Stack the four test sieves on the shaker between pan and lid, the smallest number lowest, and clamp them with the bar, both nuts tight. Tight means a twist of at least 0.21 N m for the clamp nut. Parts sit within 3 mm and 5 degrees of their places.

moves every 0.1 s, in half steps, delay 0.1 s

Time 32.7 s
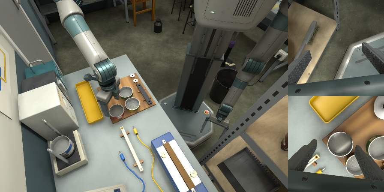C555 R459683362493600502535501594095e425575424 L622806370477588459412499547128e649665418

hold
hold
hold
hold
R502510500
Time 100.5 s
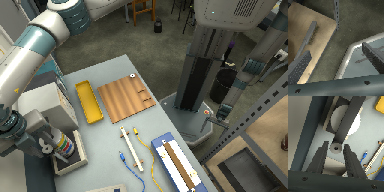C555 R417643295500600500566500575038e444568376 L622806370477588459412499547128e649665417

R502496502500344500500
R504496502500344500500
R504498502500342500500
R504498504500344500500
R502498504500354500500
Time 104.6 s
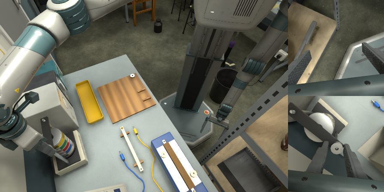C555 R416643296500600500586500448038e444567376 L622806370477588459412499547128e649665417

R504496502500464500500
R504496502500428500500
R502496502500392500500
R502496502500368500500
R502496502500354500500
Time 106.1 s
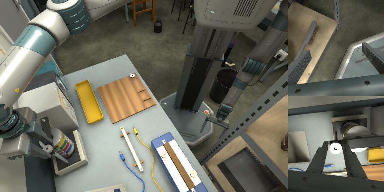C555 R417643295500600500468500595038e444567376 L622806370477588459412499547128e649665417

R502496504500370500500
R504496502500408500500
hold
hold
R504498502500492502478
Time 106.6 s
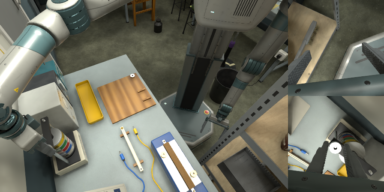C555 R416643296500600500415500553038e444567376 L622806370477588459412499547128e649665417

hold
hold
hold
R502498504500506500500
R502498504500536500500
R502498504500572500500
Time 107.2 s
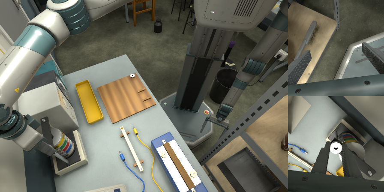C555 R417643295500600500415500553027e444567376 L622806370477588459412499547128e649665417

R502498504500610500500
R502498504500634500500
R502498504500648500500
R502498504500654500500
R502498504500656500500
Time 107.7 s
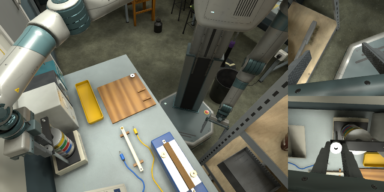C555 R417643295500600500474500597027e444568376 L622806370477588459412499547128e649665417

R502498504500656500500
R502498504500658500500e504496492
R502498504500658500500
R502498504500658500500
R502498504500658500500
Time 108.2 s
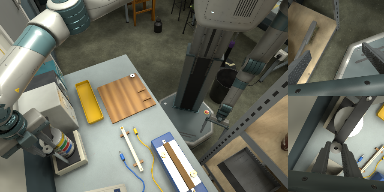C555 R417643295500600500570500571027e444567376 L622806370477588459412499547128e649665417

R502498504500658500500
R502498504500656500500
R502498504500646500500
R502498504500630500500
R502498504500592500500
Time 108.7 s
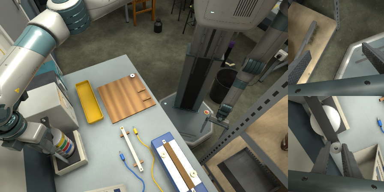C555 R417643295500600500598500478027e444567376 L622806370477588459412499547128e649665418

R502498504500554500500
hold
hold
hold
hold
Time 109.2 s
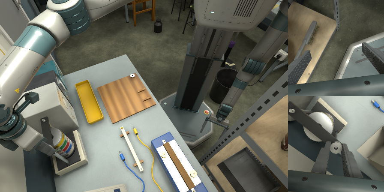C555 R417643295500600500586500449027e444567376 L622806370477588459412499547128e649665418

R502498504500500500515
R502498504500500500511
hold
hold
R504496502500494500500
R504496502500464500500
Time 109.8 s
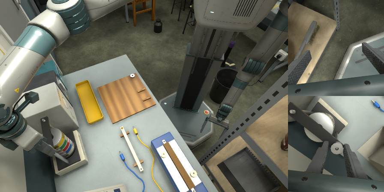C555 R416643296500600500586500449038e444568376 L622806370477588459412499547128e649665418

R504496502500428500500
R502496502500392500500
R502496502500368500500
R502496502500354500500
R504496502500346500500
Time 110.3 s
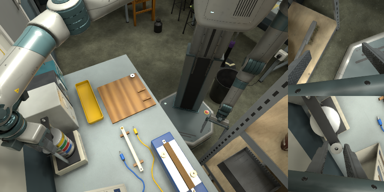C555 R416643296500600500600500493038e444567376 L622806370477588459412499547128e649665418

R504496502500344500500
R504496502500344500500
R502496504500344500500
R502498502500344500500
R502498502500342500500
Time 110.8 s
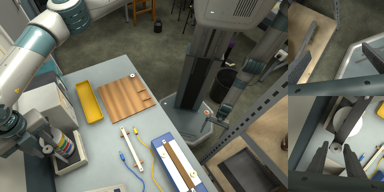C555 R416643295500600500558500582038e444567376 L622806370477588459412499547128e649665418

R504498502500342500500
R504496502500342500500
R504496502500346500500
R504496502500354500500
R504496502500370500500
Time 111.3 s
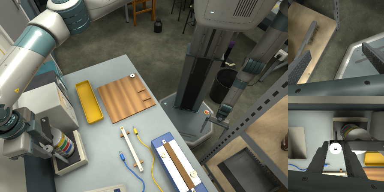C555 R416643295500600500458500591038e444567376 L622806370477588459412499547128e649665418

R504496502500408500500
hold
hold
R502498504500492500478
hold
